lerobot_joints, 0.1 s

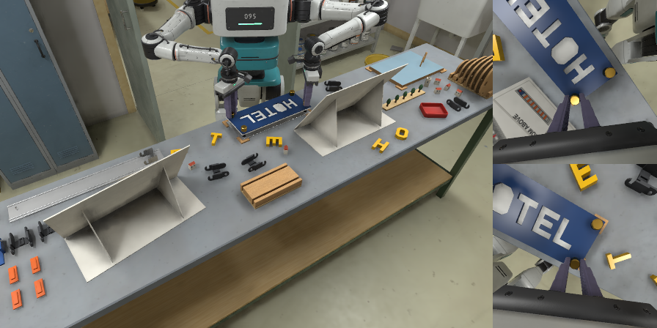R joints 86 30 -91 108 86 -88 -152, 409 -88 59, 0 0 -100, 77 -64 0, 24. L joints 108 62 -117 132 -91 77 158, 336 245 63, 0 0 -100, -100 0 0, 24. Torso joints 385. Base. Camera 1578 -45 940, -70 1 -71, 2 100 -1
{"right_j1.pos": 85.6, "right_j2.pos": 29.7, "right_j3.pos": -90.7, "right_j4.pos": 107.9, "right_j5.pos": 85.6, "right_j6.pos": -88.5, "right_j7.pos": -151.8, "right_grip.pos": 19, "left_j1.pos": 108.4, "left_j2.pos": 62.0, "left_j3.pos": -116.9, "left_j4.pos": 131.6, "left_j5.pos": -90.6, "left_j6.pos": 76.6, "left_j7.pos": 157.8, "left_grip.pos": 19, "t1.pos": 384.8, "forward.pos": 0.0, "left.pos": 0.0, "turn_left.pos": 0.0}

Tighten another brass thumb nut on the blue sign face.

{"right_j1.pos": 85.5, "right_j2.pos": 29.7, "right_j3.pos": -90.7, "right_j4.pos": 108.0, "right_j5.pos": 85.4, "right_j6.pos": -88.4, "right_j7.pos": -149.6, "right_grip.pos": 0, "left_j1.pos": 107.8, "left_j2.pos": 62.1, "left_j3.pos": -117.1, "left_j4.pos": 131.7, "left_j5.pos": -91.4, "left_j6.pos": 76.2, "left_j7.pos": 156.0, "left_grip.pos": 10, "t1.pos": 384.8, "forward.pos": 0.0, "left.pos": -0.1, "turn_left.pos": 0.0}
